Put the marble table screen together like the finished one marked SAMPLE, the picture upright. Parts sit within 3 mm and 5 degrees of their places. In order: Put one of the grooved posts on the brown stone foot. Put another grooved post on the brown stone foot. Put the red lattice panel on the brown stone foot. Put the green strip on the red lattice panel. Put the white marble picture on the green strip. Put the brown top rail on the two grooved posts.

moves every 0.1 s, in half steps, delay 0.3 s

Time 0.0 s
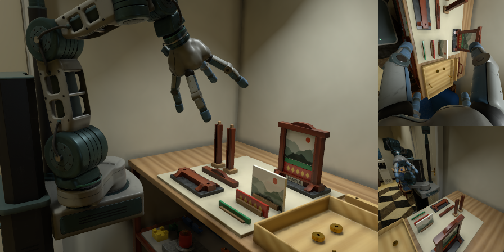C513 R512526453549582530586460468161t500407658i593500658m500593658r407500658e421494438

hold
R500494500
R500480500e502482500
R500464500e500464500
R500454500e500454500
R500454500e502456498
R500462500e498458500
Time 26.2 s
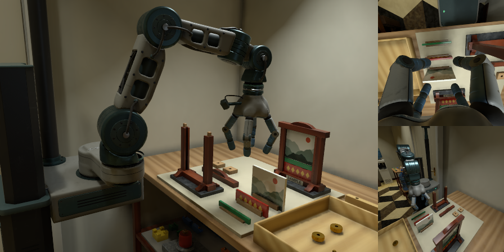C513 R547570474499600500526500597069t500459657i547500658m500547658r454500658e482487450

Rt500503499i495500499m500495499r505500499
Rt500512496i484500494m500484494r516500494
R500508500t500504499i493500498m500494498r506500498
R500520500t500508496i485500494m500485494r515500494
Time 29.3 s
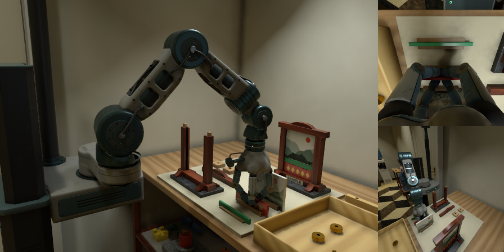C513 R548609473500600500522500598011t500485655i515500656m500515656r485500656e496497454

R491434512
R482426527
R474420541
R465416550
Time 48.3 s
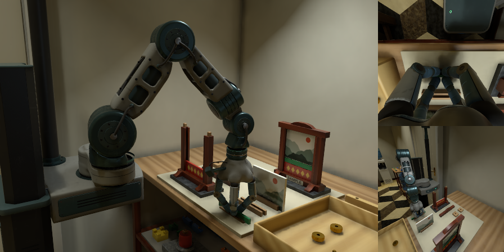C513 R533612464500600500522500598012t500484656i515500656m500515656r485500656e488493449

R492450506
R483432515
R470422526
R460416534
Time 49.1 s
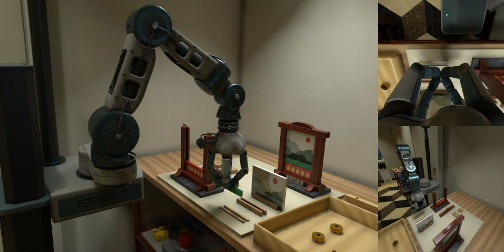C513 R525589471501600500522500598012t500484656i515500656m500515656r485500656e470483446

R450412541
R453416547
R459424556
R468440570
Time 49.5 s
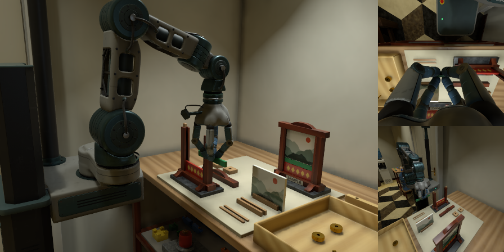C513 R515572479501600500522500598012t500484656i515500656m500515656r485500656e460481443

R481460589
R490474602
R494480608
R496486600
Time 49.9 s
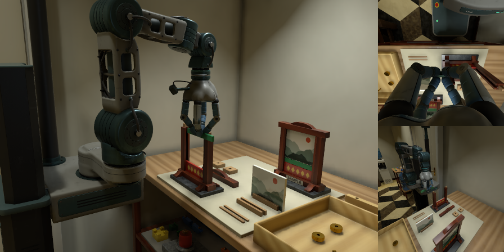C513 R507558491501600500522500598012t500484656i515500656m500515656r485500656e456481440

R497496586e533508558
R499504560
R496510530
R499508512
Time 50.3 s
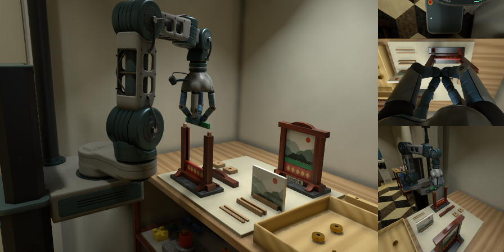C513 R506554513500600499522501598012t500485656i515500656m500515656r485500656e467481451

R502504502
R500500498502500500500
hold
hold
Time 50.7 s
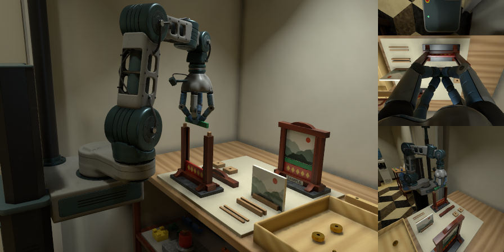C513 R506556519500600499522501598012t500484656i515500656m500515656r485500656e470482458

hold
R500502500
R502506500
R502508500
R500508500
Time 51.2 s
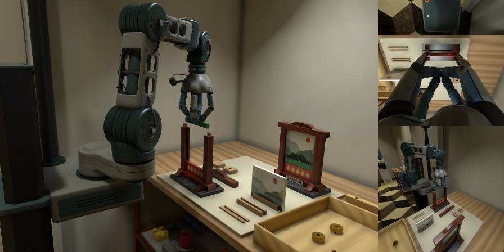C513 R506556519500600500522500598012t500484656i515500656m500515656r485500656e469482457

R500508500
R500510500
R500512500
R500512500
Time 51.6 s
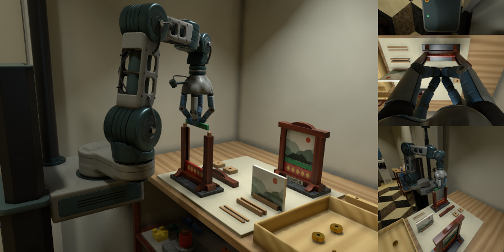C513 R506557519500600500522500598012t500484656i515500656m500515656r485500656e470482458

R500510500t500508496m501484491
R500510500
R500512500
R500512500
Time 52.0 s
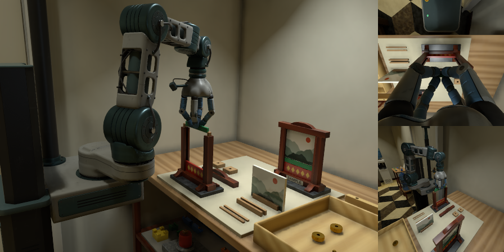C513 R506560519500600500522500598012t500484656i515500656m500515656r485500656e470482458

R500510500
R500510500
R500508500
hold
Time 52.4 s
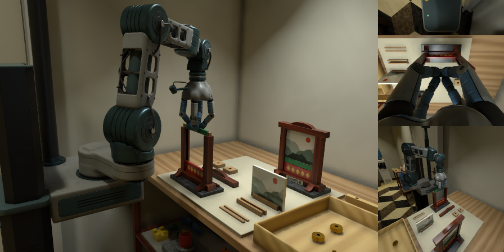C513 R506562519500600500522500598012t500484656i515500656m500515656r485500656e470482458

hold
hold
R500508500
R500518500
R500534500
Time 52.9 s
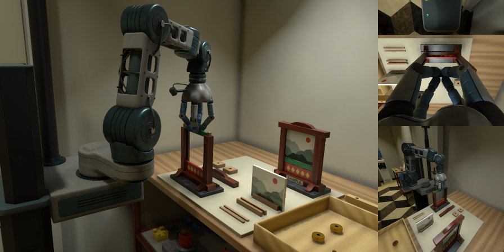C513 R506564519500600500522500598012t500484656i515500656m500515656r485500656e470482459

R500548500
R500556500
R500558500
R500560500
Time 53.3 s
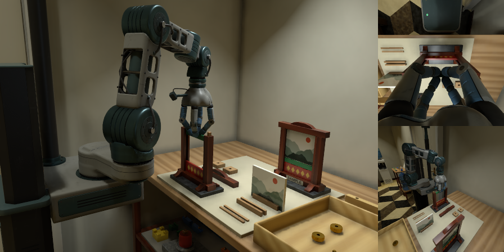C513 R506569519500600500522500598012t500484656i515500656m500515656r485500656e471483459

R500560500
R500558498
R500554498
R500542500i484499491m501484491
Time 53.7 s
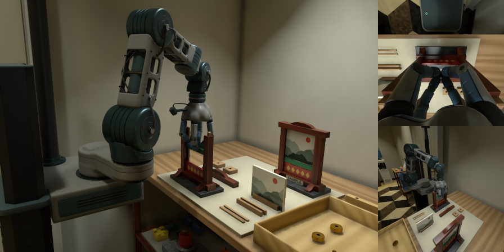C513 R506584519500600500522500598012t500484656i515500656m500515656r485500656e474484464

R500530500
R500518500
R500508500
hold
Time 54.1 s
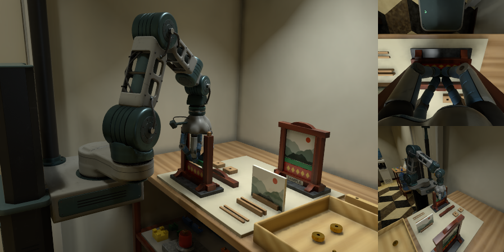C513 R506593519500600500522500598012t500484656i515500656m500515656r485500656e476486468

R500502500
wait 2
R500504500t500504499i492500496m501492496r507500497
Rt500499500i500500501m500499500r500500501
Rt500498500i502500500m500502500r498500500
R500500500t500496500i504500500m500504500r496500500
R500492500t500491500i510500500m500510500r491500500
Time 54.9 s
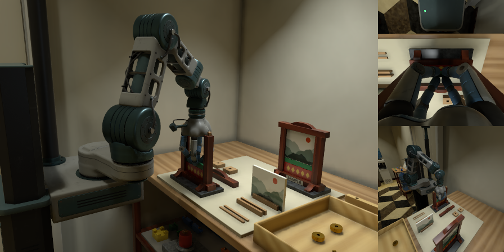C513 R506594519500600500522500598014t500483656i516500657m500516657r484500657e476486469

R500480500t500489500i511500500m500512500r489500500
R500452500t500493501m500508501r492500501
R500428500i503500501r496500501e478490469
R500408500t500500501
R500396500
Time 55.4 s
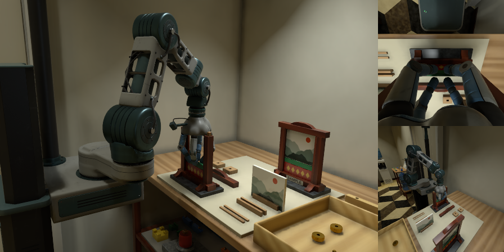C513 R506592519500600500522500598030t500475656i524500657m500524657r476500657e476486468

R502394500
R506400496
R525422483
R548448471
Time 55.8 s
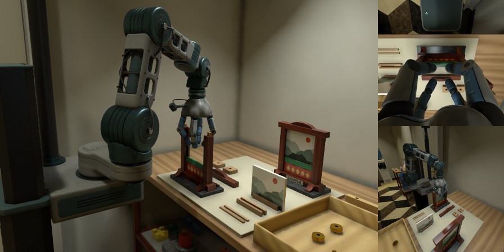C513 R506571519500600501522499598037t500472657i527500658m500528657r472500657e470483459

R571478456
R583500447
R589512443
R591514443
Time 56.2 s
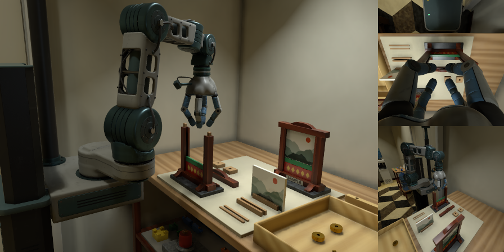C513 R511557516500600500522500598037t500472657i527500658m500528657r472500658e470482457

R592516441
R592516441
R592516441e550522503
R591516443e552524501
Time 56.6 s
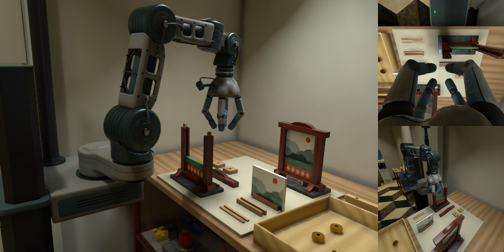C513 R532558502499600500522500598037t500472657i527500658m500528657r472500658e478484457

R587516443e556524501
R581514451e552524501
R562512464
R539508476
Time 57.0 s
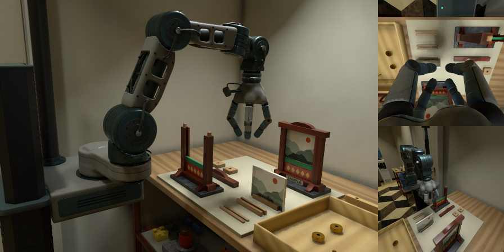C513 R549561491499600500522500598037t500472657i527500658m500528657r472500658e486487458

R519502489
hold
hold
hold
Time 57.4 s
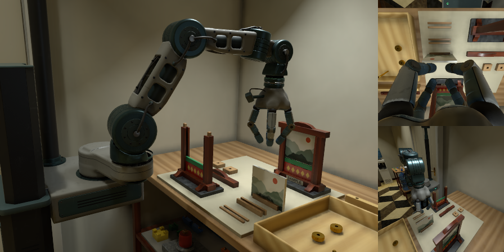C513 R563564483499600500522500598037t500472657i527500658m500528657r472500658e496492457

hold
R500516502t500499500i501500500r499500500
R500534502
R498560500
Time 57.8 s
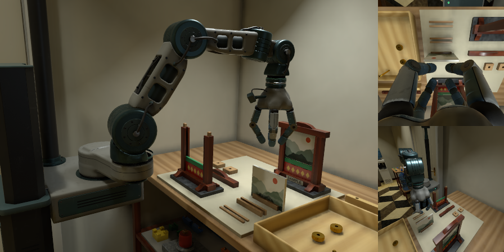C513 R563564483500600500522500598037t500472657i527500658m500528657r472500658e496491458

R498580500
R500590500
R500588500
R500574500
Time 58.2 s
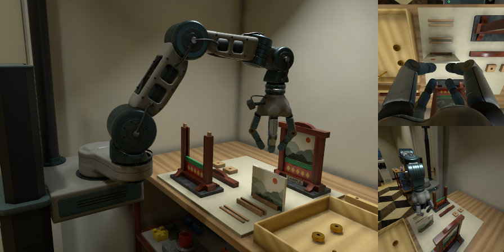C513 R563573483500600500522500598038t500472657i528500658m500528658r472500658e497493458

R498556500
R500534500e506518498
R500518500e502512498
R500506500
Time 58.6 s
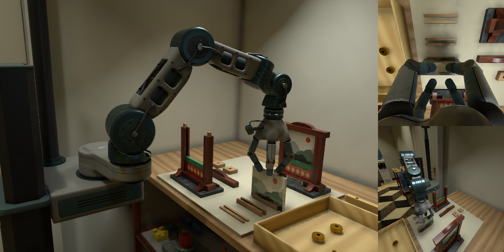C513 R563589483500600500522500598038t500471657i528500658m500528658r471500658e501496459

R500502502
hold
hold
Rt500506500i493500500m500494500r506500500
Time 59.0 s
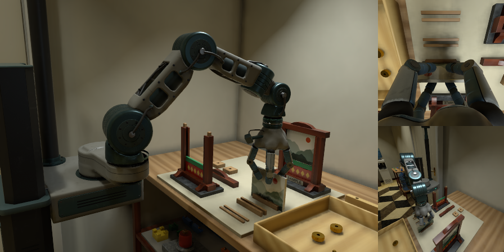C513 R563594483500600500522500598038t500471657i528500658m500528658r471500658e502499459

Rt500512500i487500500m500488500r512500500
Rt500512500i487500500m500488500r512500500
Rt500503499i495500498m500495498r505500498
Rt500510495i483500491m500484492r516500492
